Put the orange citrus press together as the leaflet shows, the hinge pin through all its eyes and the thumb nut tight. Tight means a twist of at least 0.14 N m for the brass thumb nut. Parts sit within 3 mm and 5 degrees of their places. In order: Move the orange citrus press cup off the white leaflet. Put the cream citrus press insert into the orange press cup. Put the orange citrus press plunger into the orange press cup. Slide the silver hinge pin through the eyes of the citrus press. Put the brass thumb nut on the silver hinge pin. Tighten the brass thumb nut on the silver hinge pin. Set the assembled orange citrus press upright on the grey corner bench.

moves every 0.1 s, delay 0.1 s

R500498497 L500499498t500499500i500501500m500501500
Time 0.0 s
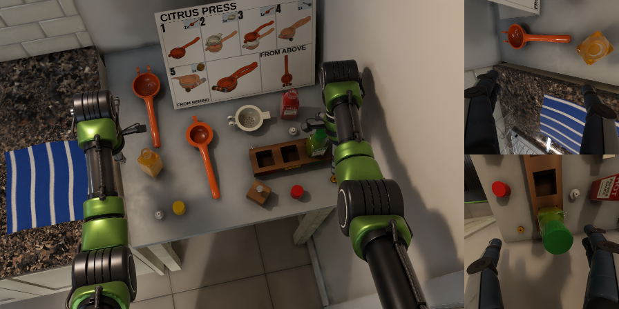C571 R561806366500600500484500599126t500425646i512574647m488574647e560721301 L427795369492588547514548413126t500575645i512426647m488426647e443732272

R498497499501502500500 L498500497500502501500t500491500i500509500m500509500
R494496501502506499500 L496502494499505502500t500488500i500512500m500512500
R488493506504513498500 L491505490497511504500t500489500i500511500m500511500
R482490512506521498500 L487508485495518506500t500489500i500511500m500511500
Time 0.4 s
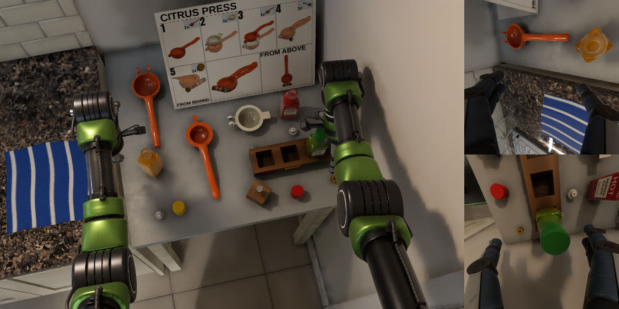C571 R561806366500600501487499599126t500425646i512574647m488574647e560721301 L427795369493588547511548413117t500568646i512434647m488434647e443733272

R475484519507528498500 L482511480493524509500t500489500i500511500m500511500
R470479524508532499500 L479513476492528510500t500489500i500511500m500511500
R462475526508533501500 L477514474491531511500t500489500i500511500m500511500
R455473526508531503500 L476515473490532512500t500489500i500511500m500511500
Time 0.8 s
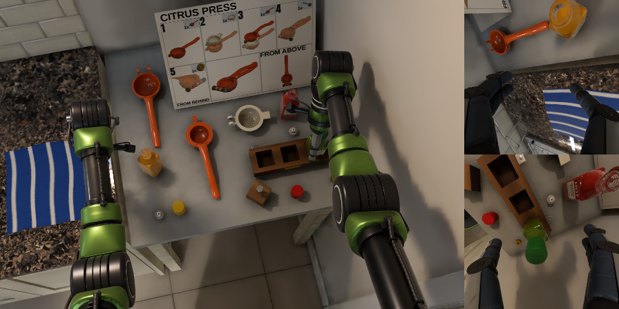C571 R551801374505600509522490597126t500425646i512574647m488574647e558718303 L420800362497591541479539410088t500553646i512448647m488448647e442734270

R446474521506527506500 L476515473490533512500t500489500i500511500m500511500
R439475515505523507500 L476514473490532512500t500489500i500512500m500512500
R433478509503519508500 L476514473490532512500t500489500i500512500m500512500
R430480504502516509500 L477514473490532512500t500488500i500512500m500512500
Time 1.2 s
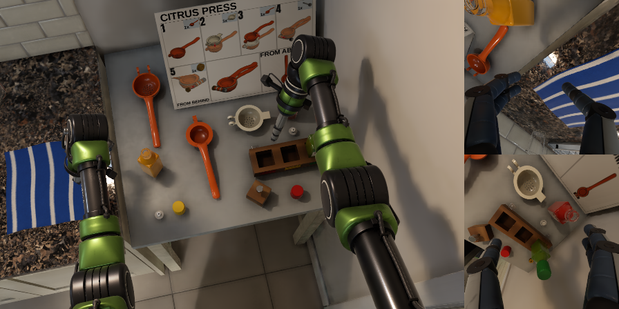C571 R532792382503599514552486584126t500425646i512574647m488574647e552715305 L412805353498595530441524423062t500540646i512461647m488461647e441738265

R428481501502515509500 L478514475490531512500t500499500i500501500m500501500
R428482499502514509500 L481513477491528511500t500489497i500508498m500508498
R428482497501514508500 L485509482493523509500t500495500i500505500m500505500
R429482496501513508500 L489506485495516507500t500489498i500509499m500509499
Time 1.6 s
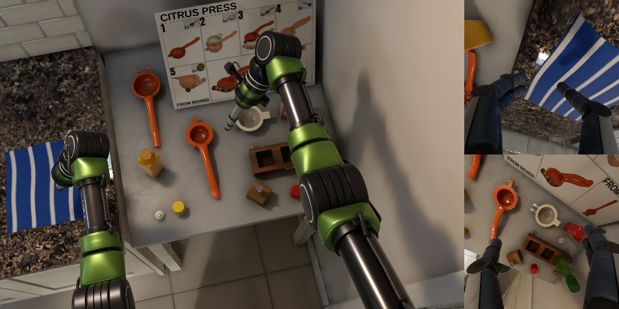C571 R506786384496599516568491573126t500425646i512574647m488574647e543713304 L404810344495598520415506448044t500531645i512469646m488469646e441742259

R432482495501513508500 L493503491497510504500t500480494i500516496m500516496
R437483495502513508500 Lt500495499i500504499m500504499
R449485495502511506500 Lt500506502i500497501m500497501
R463489495501508505500
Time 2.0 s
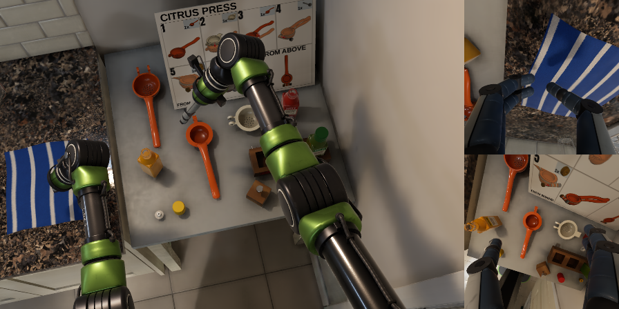C571 R482780383490598519579496561126t500425646i512574647m488574647e534710303 L402812341493598517409501458020t500517642i512480644m488480644e442744255

R478493496
R491496497501502502500
hold
R501499498 Li500499500m500499500
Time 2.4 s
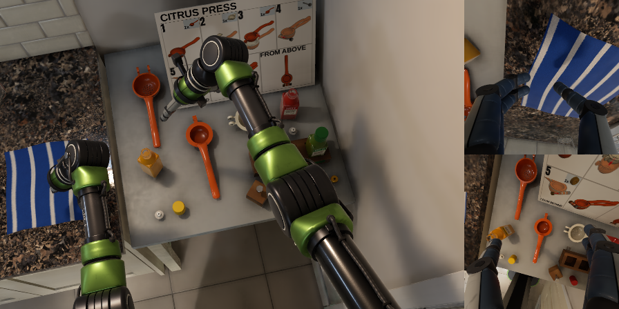C571 R474778382488597520583498556126t500425646i512574647m488574647e530710302 L402812341493598517409500458037t500528646i512474646m488474646e442744255

hold
hold
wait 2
R502498497
R503497496 L502498498
